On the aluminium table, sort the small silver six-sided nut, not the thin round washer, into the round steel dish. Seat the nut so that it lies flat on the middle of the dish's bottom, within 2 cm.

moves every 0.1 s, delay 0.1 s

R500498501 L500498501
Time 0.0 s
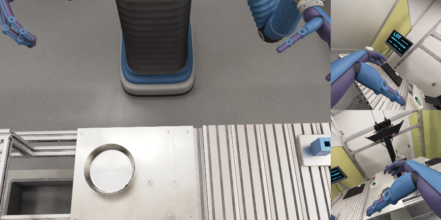C566 R439645370579539453452492413116t515473639i523611642m506611642r489611637e339727431 L589676358448518416415498552116t515527639i523389642m506389642r489389637e613780458

Li499500500m500502500
Li497500500m499521499r500512501
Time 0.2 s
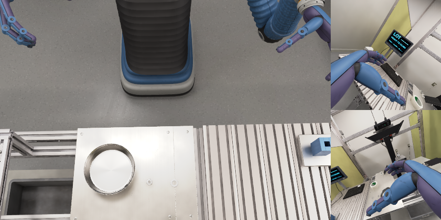C566 R439645370579539453452492413116t515473639i523611642m506611642r489611637e339727431 L589676358448518416415498552116t515527639i523389642m506389642r489389637e613780458

Li495500500m499554482r499550491
Li494500500m500568458r500573464
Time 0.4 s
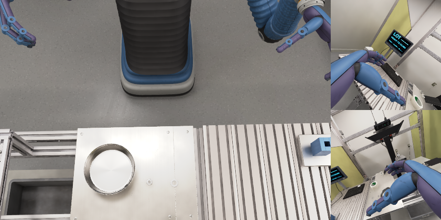C566 R439645370579539453452492413116t515473639i523611642m506611642r489611637e339727431 L589676358448518416415498552116t515527639i522389642m506395642r489391638e613780458

Li495500500m501551443r502562437
Lr502530444
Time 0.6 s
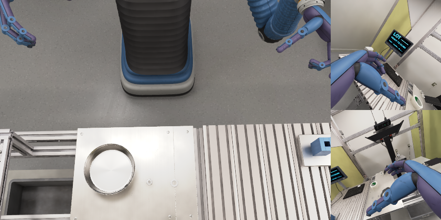C566 R439645370579539453452492413116t515473639i523611642m506611642r489611637e339727431 L589676358448518416415498552091t515527639i517389642m505454613r489453615e613780458

L501499501
Lm500501494r501500491
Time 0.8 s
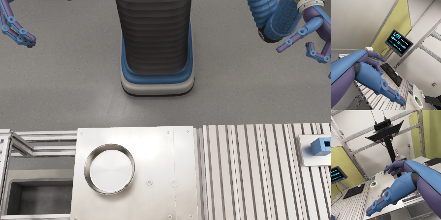C566 R439645370579539453452492413116t515473639i523611642m506611642r489611637e339727431 L589676358448518416415498552085t515527639i515389642m506465584r491469575e613780458

Lt500499500i500501500
L495500499500500499500t500496502i500504500
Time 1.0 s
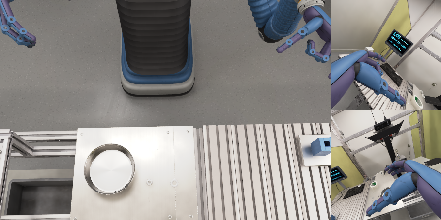C566 R439645370579539453452492413116t515473639i523611642m506611642r489611637e339727431 L589676358448518416415498552085t515527639i515389642m506466582r491469571e613780458

L488503494502501498500t500493502i500508500
L478507488503501496500t500490502i500510500
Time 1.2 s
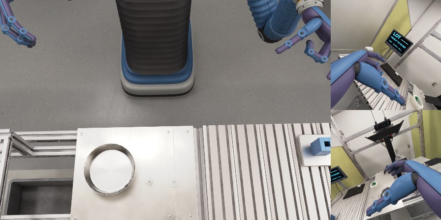C566 R439645370579539453452492413116t515473639i523611642m506611642r489611637e339727431 L588676357448519417415499553081t515525639i515392642m506466580r491469571e613780458

L471510484505501494500t500489501i500510500
L464512481506502494500t500491503i500510500
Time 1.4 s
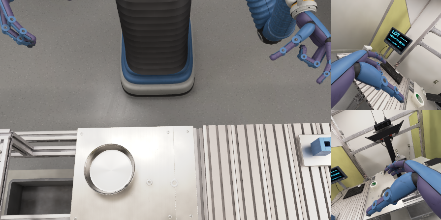C566 R439645370579539453452492413116t515473639i523611642m506611642r489611637e339727431 L584678355448522417415500553075t515521640i515397642m506466580r491469571e612780456

L460513478506503493500t500489501i500510500e493493482
L459515477506503492500t500489501i500511500e493492481
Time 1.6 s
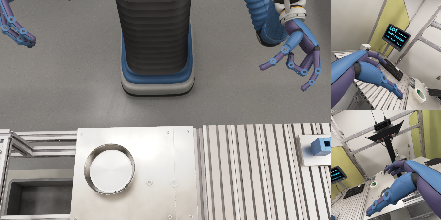C566 R439645370579539453452492413116t515473639i523611642m506611642r489611637e339727431 L574682349448530420416502555062t515512643i515405642m506466580r491469571e610779452

L460515477507502492500t500489499i500511500e490492480
L459515478507502493500t500494499i500511500e486493478
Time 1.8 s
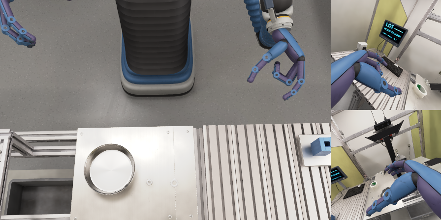C566 R439645370579539453452492413116t515473639i523611642m506611642r489611637e339727431 L565686344449537422417504556050t515504643i515412642m506466580r491469571e609777448

R501498502 L459516477507503493500i500511500e485493478
L460518477507503492500t500495498i500511500e485494479
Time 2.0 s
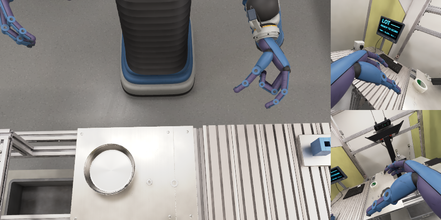C566 R439645370579539453452492413116t515473639i523611642m506611642r489611637e339727431 L556690340450543425419506558045t515502644i515419642m506466580r491469571e606775443

L460516477506502492500t500495500i500511500e483492479
L460517477506502493500t500493501i500511500e482492480
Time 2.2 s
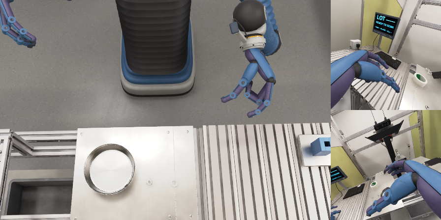C566 R439646370579539453452492413116t515473639i523611642m506611642r489611637e339727431 L548695334451550428420508560038t515499643i515426642m506466580r491469571e602774438

L461519477507503493500t500491501i500511500e481493480
L462520477507503493500t499490501i499505500e480493480
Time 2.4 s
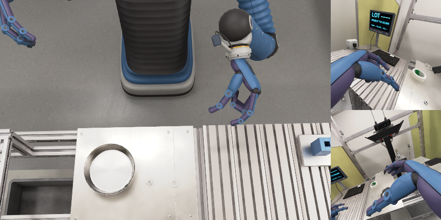C566 R439645370579539453452492413116t515473639i523611642m506611642r489611637e339727431 L539699329453556431421510561031t516495643i515433642m506466580r491469571e598772434

L462520477507502493500t499488501i500504500e479492481
L462521478506502492500t499488501e479492482
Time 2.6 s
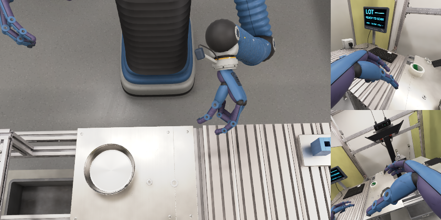C566 R439646370579539453452492413116t515473639i523611642m506611642r489611637e339727431 L530704325455562435423511563024t516490644i515437642m506465580r491469571e594770430

L463522478506502492500t499498500i500504499m501501500r500500499e479493483
L464525478507502493500t499498500i500505499m501501497r500499497e478494484
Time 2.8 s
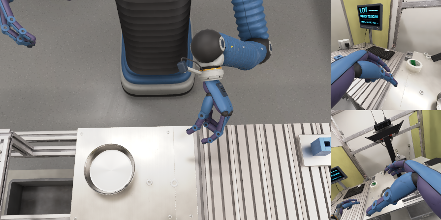C566 R439646370579539453452492413116t515473639i523611642m506611642r489611637e339727431 L522710320459568439425512565017t516484645i515438642m506465580r491469571e589768426

L466525477507503493500t499499500i499500500m500501501r499500500e478493485
L469526480506503493500t499496500i500498501m500501501r500500501e480494489
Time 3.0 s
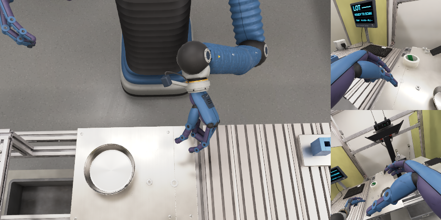C566 R439646370579539453452492413116t515473639i523611642m506611642r489611637e339727431 L514716315461573443427513567017t516485645i515441642m507465579r491468569e585766422

L474525483505502494500t499496500e483495491
L481520487504501495500t498496500
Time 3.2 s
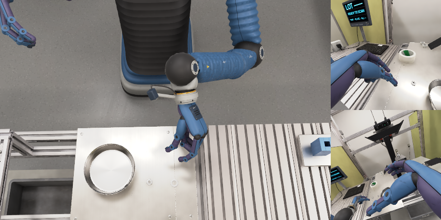C566 R439646370579539453452492413116t515473639i523611642m506611642r489611637e339727431 L508722311464577448429514569017t516484645i515439642m506465580r491468570e580765419

L488516491503501497500t499496500
L494509495502501498500t499499500i500502499
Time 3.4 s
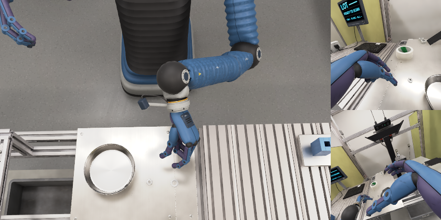C566 R439646370579539453452492413116t515473639i523611642m506611642r489611637e339727431 L504727308467580450430514570016t516483645i515438643m506465580r491468570e578764418

Lt499497500i500505498m500501498r500500498
Li500500499m500501500r500501500
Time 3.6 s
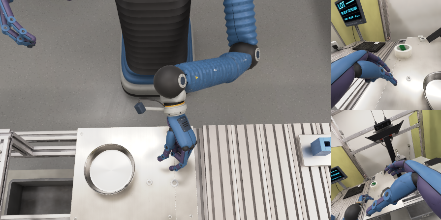C566 R439646370579539453452492413116t515473639i523611642m506611642r489611637e339727431 L503729307468581451430514570016t516483645i515439642m506464580r491468570e576764417

Lt499498500i500501500r500501500
Lt499497500i500502500m500501498r500500498
Lm500501496r500499497
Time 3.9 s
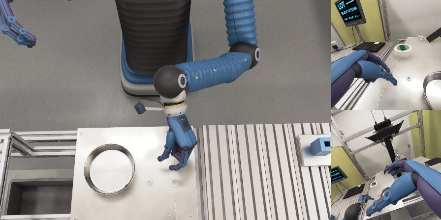C566 R439645370579539453452492413116t515473639i523611642m506611642r489611637e339727431 L503729307468581451430514570015t516482645i515440642m506464580r491469570e576764417

Lt499497500m501500496r500500496
L501497501t498499500i499497501m500502502r500500503
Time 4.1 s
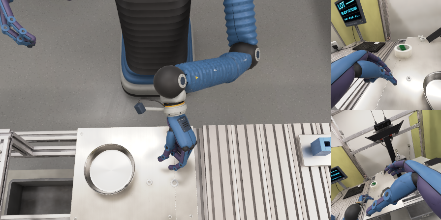C566 R439646370579539453452492413116t515473639i523611642m506611642r489611637e339727431 L503729307468581451430514570013t516481645i515442641m506464578r491469568e576764417

L502496502t498498500m500501502
Li500497501
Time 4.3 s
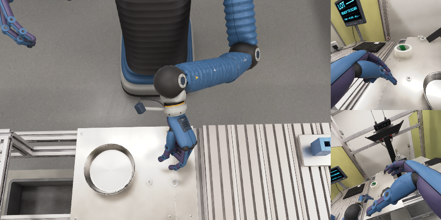C566 R439646370579539453452492413116t515473639i523611642m506611642r489611637e339727431 L503728307468581451430514570013t516480645i515441642m506464578r491469568e576764417

L501498501m500501501
hold
L500499500
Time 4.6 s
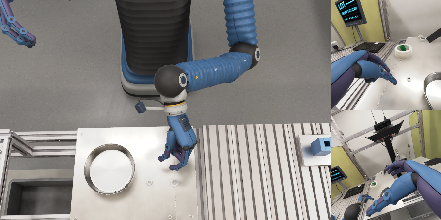C566 R439646370579539453452492413116t515473639i523611642m506611642r489611637e339727431 L503728308468581451430514570013t516480645i515439642m506464579r491469571e576764417

R501498501 L495501495499505500500
L489505489499510500500
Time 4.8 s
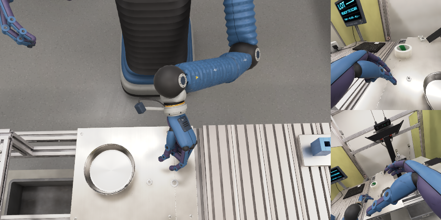C566 R439646370579539453452492413116t515473639i523611642m506611642r489611637e339727431 L502728307467581452431514571013t516480645i515439642m506464579r491469571e576764417

L485508484500514500500
L483511482500516501500
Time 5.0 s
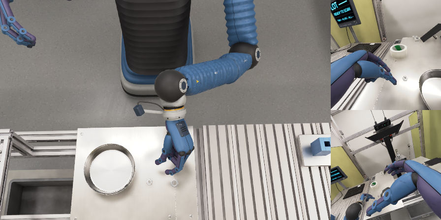C566 R439645370579539453452492413116t515473639i523611642m506611642r489611637e339727431 L499730304463581454437515577013t516480645i515439642m506464579r491469571e576764417

L483513483499517501500e504497498
L485516485499516501500e505497499
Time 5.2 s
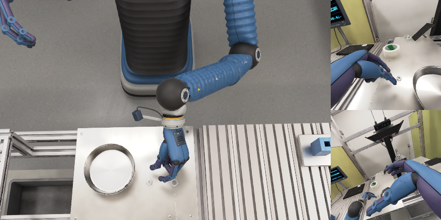C566 R439646370579539453452492413116t515473639i523611642m506611642r489611637e339727431 L495733300458581459447514584013t516480645i515439642m506464579r491469571e576763416

L491515490500513501500
L496514495500509501500
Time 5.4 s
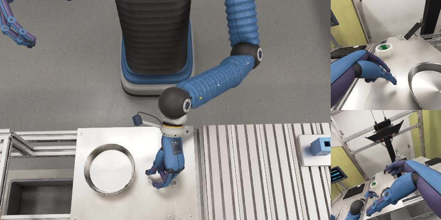C566 R439646370579539453452492413116t515473639i523611642m506611642r489611637e339727431 L491737297454581464457515589013t516480645i515439642m506464579r491469571e578762416

L499511499
L500507501
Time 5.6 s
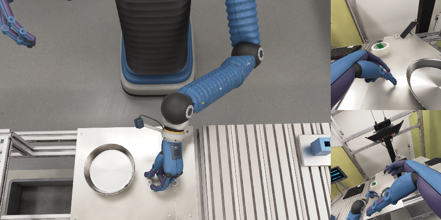C566 R439645370579539453452492413116t515473639i523611642m506611642r489611637e339727431 L491740297451581467462514591013t516480645i515439642m506464579r491469571e579762417

L500502501
hold
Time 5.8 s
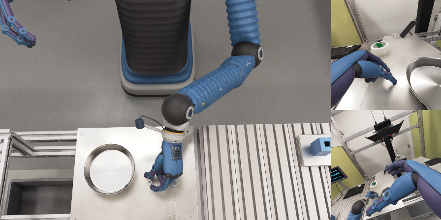C566 R439645370579539453452492413116t515473639i523611642m506611642r489611637e339727431 L491741297451581467462514591012t516479645i515439642m506464579r491469571e579763417

hold
Li500502500m501501502
Lt498496500i500505500
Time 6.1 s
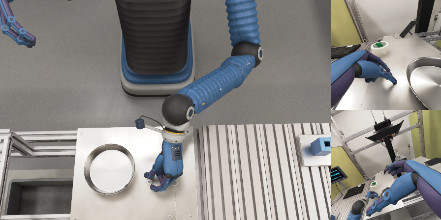C566 R439645370579539453452492413116t515473639i523611642m506611642r489611637e339727431 L491741297451581467462514591012t517479645i515439642m506464579r491469571e579763417

Li500506500
L500501501i500506500m500501501
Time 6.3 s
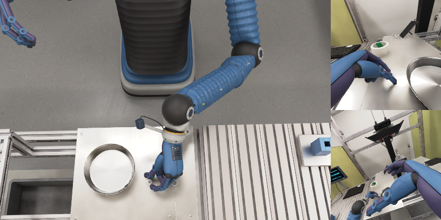C566 R439646370579539453452492413116t515473639i523611642m506611642r489611637e339727431 L491741297451581467462514591012t517479645i515441643m507465579r491469571e579763417

Lt498495500i500506500
Li500506500
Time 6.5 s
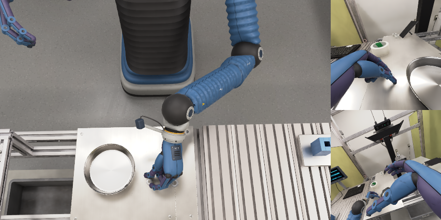C566 R439646370579539453452492413116t515473639i523611642m506611642r489611637e339727431 L491741297451581467462514591008t517478645i515445643m506464579r491469571e579763417

Li500506500
Li500501499
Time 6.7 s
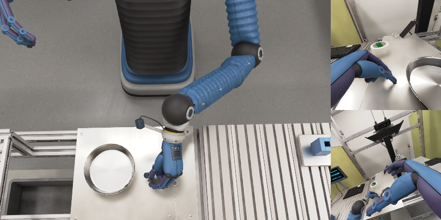C566 R439646370579539453452492413116t515473639i523611642m506611642r489611637e339727431 L490741297451581467462514591006t517478645i515449643m506464579r491469571e579763417

Lt498495500i500505497m500501500r500500499
Lt498488500i501511495m500501497r500500496
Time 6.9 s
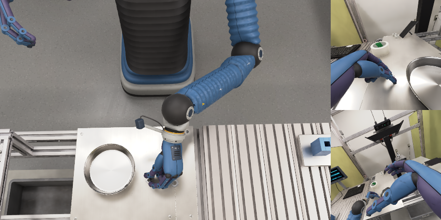C566 R439646370579539453452492413116t515473639i523611642m506611642r489611637e339727431 L490741297451581467462514591006t517478645i515449643m506464579r491469571e579763417

Lt498492500i501507497m500500496
L501495500i500504499m500500496r500500496
